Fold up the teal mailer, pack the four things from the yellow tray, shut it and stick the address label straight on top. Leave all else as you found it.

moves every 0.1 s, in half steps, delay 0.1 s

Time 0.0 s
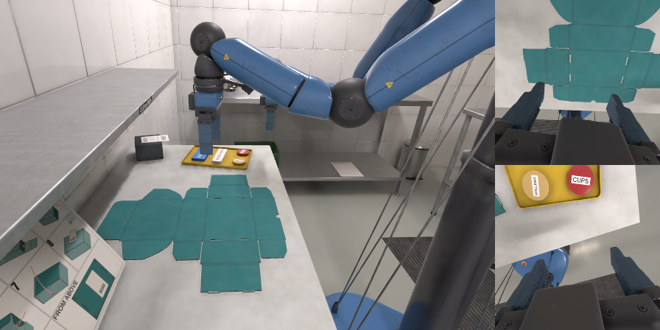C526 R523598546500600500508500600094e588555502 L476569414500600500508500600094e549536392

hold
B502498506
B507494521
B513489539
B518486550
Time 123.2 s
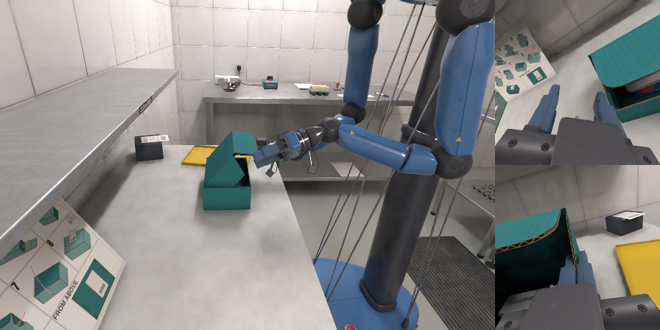C526 R486607498400501498498505600007e607580541 L504590440410540483516567572052e631579423

L487460508466534467500
L489462511464534465500
L485468520466532465500
L480480548472530470500
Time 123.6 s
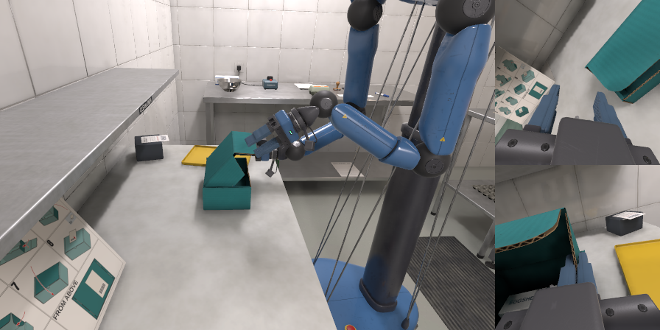C526 R486607498400501498498505600007e607580541 L501581441419558492549574545052e619580427

L478492574477526473500
L476502590481520475500
L475508598485518476500
L477510602487518478500
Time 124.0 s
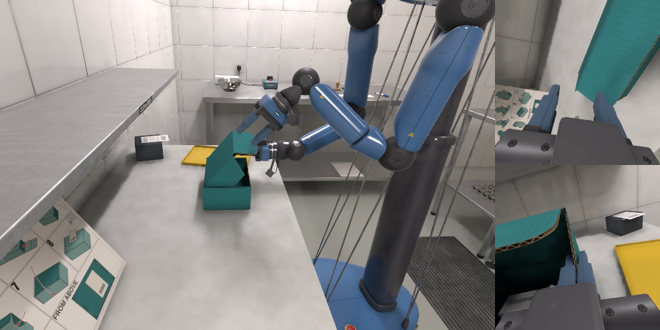C526 R486607498400501498498505600007e607580541 L496579456432573495571568520052e599579435

L478516588488516480500
L486534549494510483500
L492548511500502488500
L501550496501500490500
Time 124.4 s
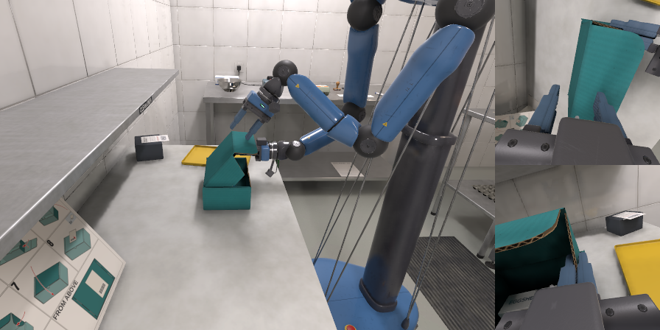C526 R486607498400501498498505600007e607580541 L492583474444582495582557506052e587574444

L503544496501500490500
L496532497501500490500
L490522499501500492500
L492512499501500494500
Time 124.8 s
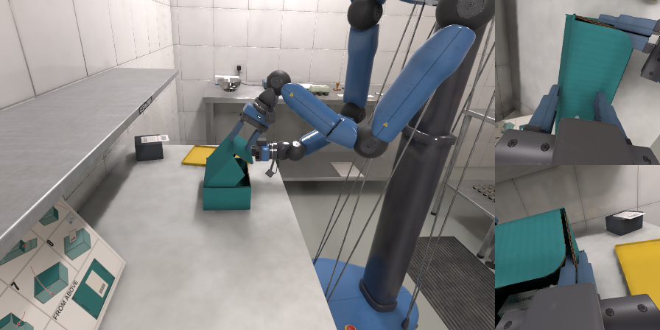C526 R486607498400501498498505600007e607580541 L491592474450587496586550507052e586574443

L498504500500500498500
hold
hold
R500498500500500502518
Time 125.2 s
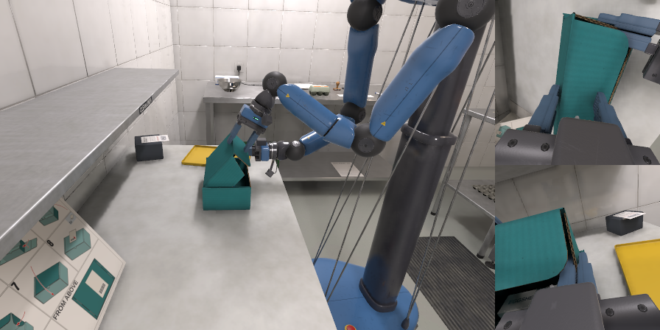C526 R485607498400501498498505600007e607580541 L491594473452588496588548507052e585574443

hold
R500500500500500500500
hold
hold
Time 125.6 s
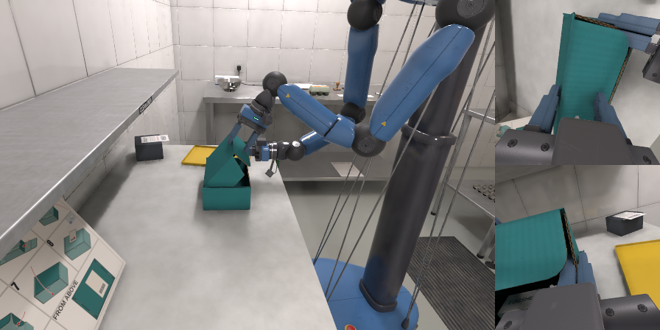C526 R485607498400501498498505600012e607580541 L491594473452588496587548507052e585574443

hold
R502500500
R509500505
R525500509
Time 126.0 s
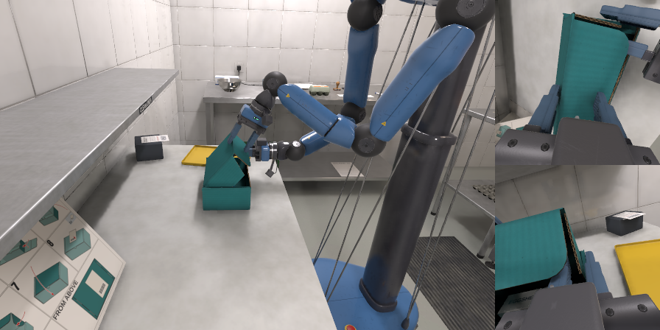C526 R486607498400501498498505600025e607580541 L491594473452588496587548507052e585574443

R551498509
R563498510501498496500
R538502521504490482500
R505504525506484471500
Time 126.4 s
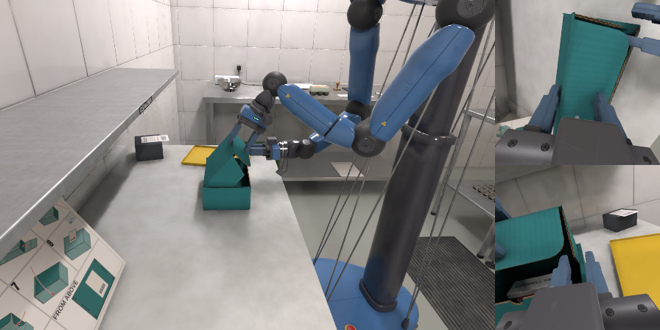C526 R496608501400505496496504600025e614578547 L491594473452588496587548507052e585574443

R491502519503484474500 L498500500
R489500511502488482500
R489502509502492484500
R491502509502494486500
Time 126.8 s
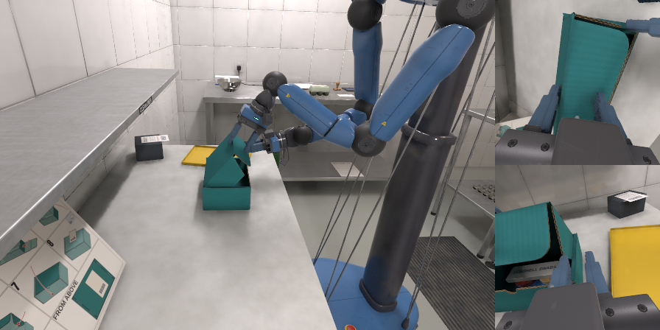C526 R495608505404522486486503599025e622576546 L491594473452588496588548507052e585574443

R489504509502494484500
R481512506503496478500
R476518501502498472500
R478524497502500472500 L496506499
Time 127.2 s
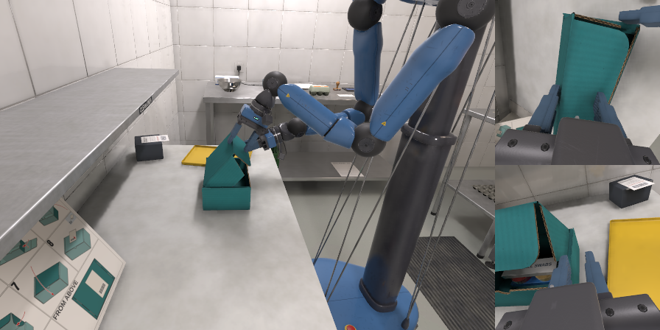C526 R492610506408536484484504599025e621577543 L491594473452588496587548507052e585574443

R488526496502500484500 L490520497
R498524500 L486530496
R502514500 L486534496
L488534498
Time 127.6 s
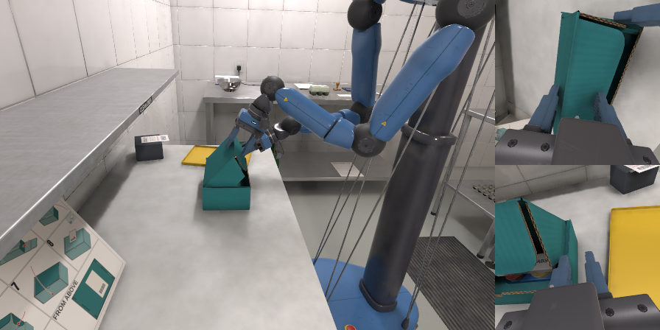C526 R489614506412544483484505599025e616578541 L489598473452588497588548507052e585574443

L490536499
L494536497
L498532498
L504526499
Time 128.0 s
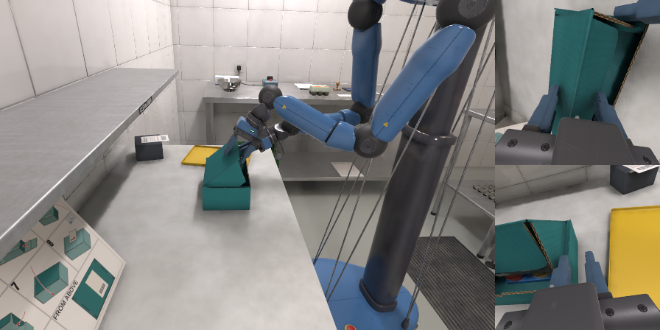C526 R489614506412544483484505599025e616578541 L488604473452588496587548507053e585574442

L510524499
L516522500500500498507
L518518500
L520516501500500498520
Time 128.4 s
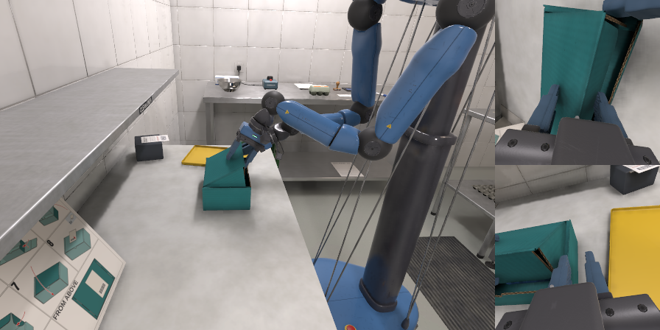C526 R489614506412544483484505599025e616578541 L490608473452587496587549506054e588575441

L522518503
L522522503500500498526
L518528502500500500500
L516534502
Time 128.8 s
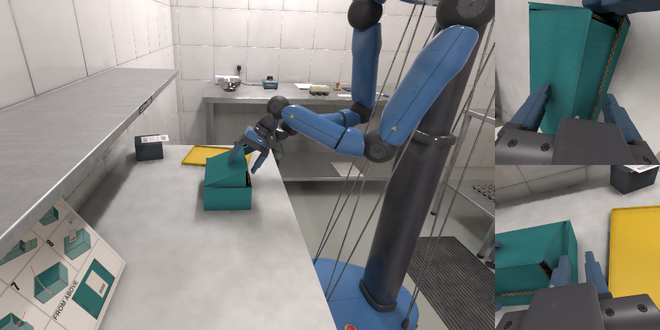C526 R489614506412544483484505599025e616578541 L495612473452587496587548507080e592577440

L514536500
L510532499
L506526501
L502522500
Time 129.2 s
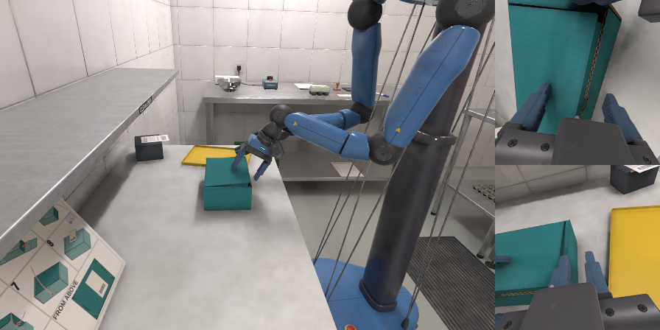C526 R489614506412544483484505599025e616578541 L497619474452587496587549507080e596578439

L502518500
L500514500
hold
hold
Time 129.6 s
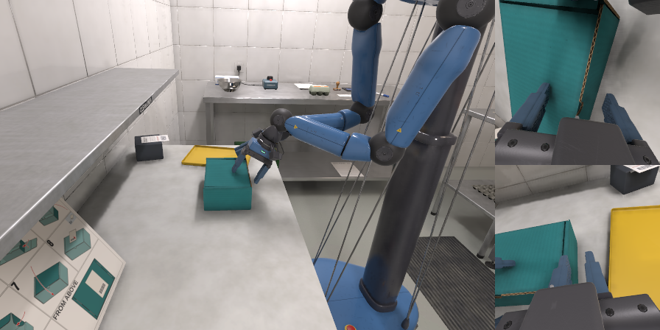C526 R489614506412544483484505599024e616578541 L497622474451587496587549507080e596578438

hold
R504478513501498496500 L503466496
R510450528501500492500 L508428489
R521444541502500486500 L508424467508490503500
R536456551503500480500 L510442441513478508500
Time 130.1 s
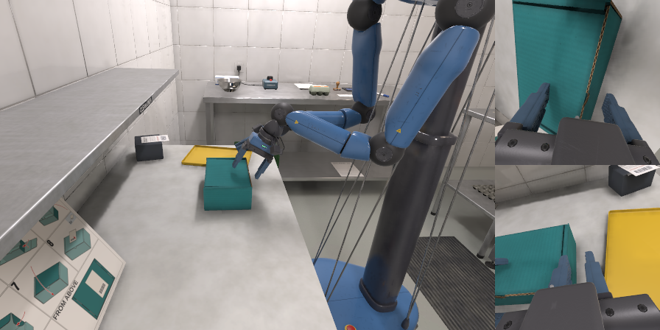C526 R490609509413547483484505599025e618578540 L498614473452587496587548507080e596578438

R541462554503500476500 L512456425515472508500
R540466550503500478500 L511464417517472510500
R522480529502500486500 L507468414517472510500
R507496511 L506470422515474508500
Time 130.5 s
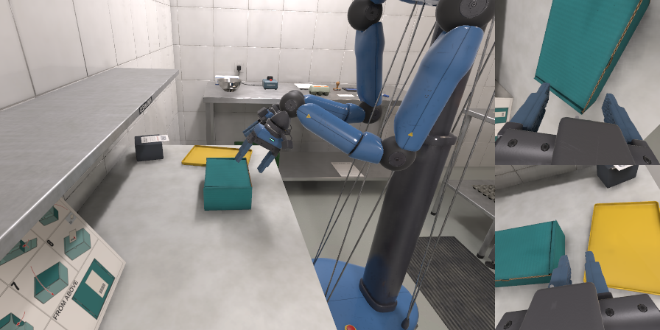C526 R499599520422560484484506599025e623577537 L501603457447584497581552528080e603579433

L504482454507484505500
L502496486
L500500500
R500500500
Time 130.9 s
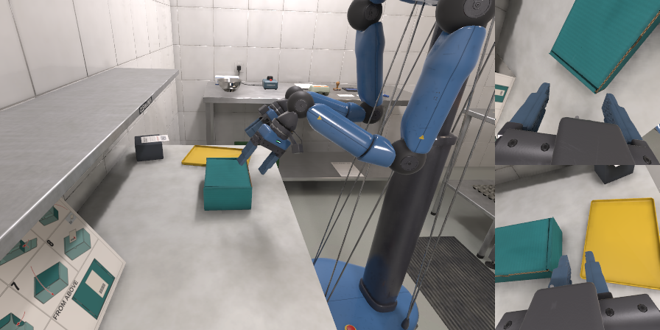C526 R499599521423562484484506599025e623577537 L502599446444583496574553542080e607580430

hold
hold
B498499505
B492494519
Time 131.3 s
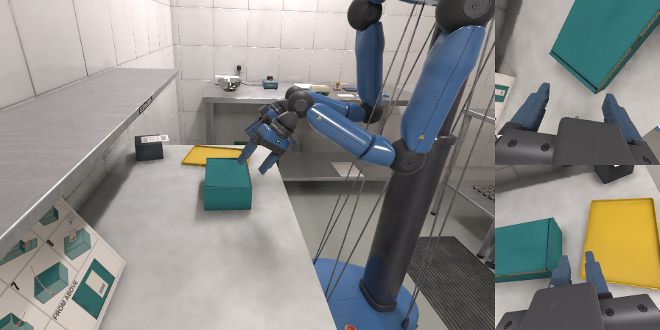C526 R499599521423562484485506599025e623577537 L502599446444583496574553542080e607580430

B486487537
B481481550
B480479554
B482482547
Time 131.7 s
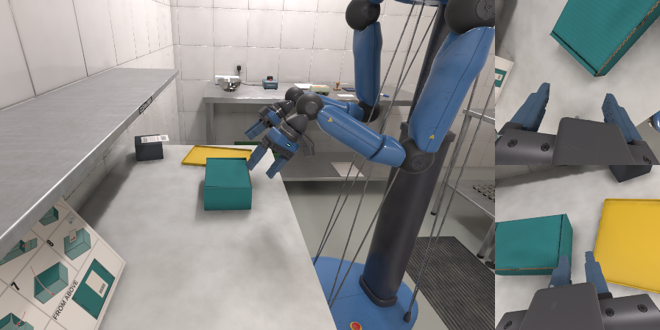C526 R500599513425562477475506597025e622577542 L510600439445583490570552549080e617580435

B488488533
B496495514
hold
hold
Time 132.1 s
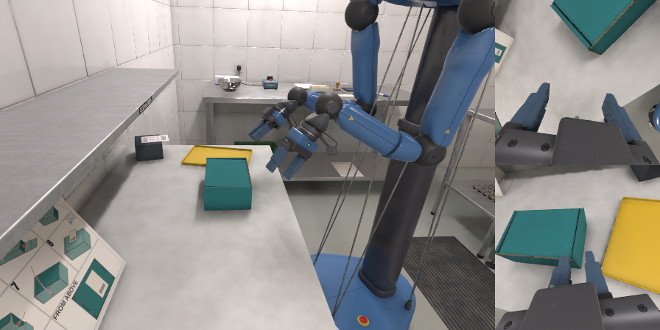C526 R504599509428562469465507593025e621577548 L521599436445582484564553555080e627580441

hold
hold
hold
hold
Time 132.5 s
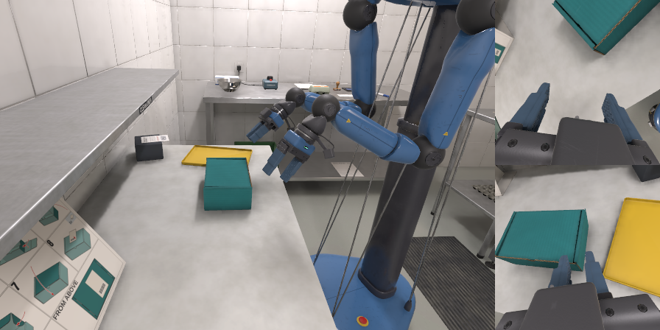C526 R502599507428562469465506594025e620577547 L519600434446583485564553556080e626580440

hold
hold
hold
R464494524516488508528 L487490495508488496460
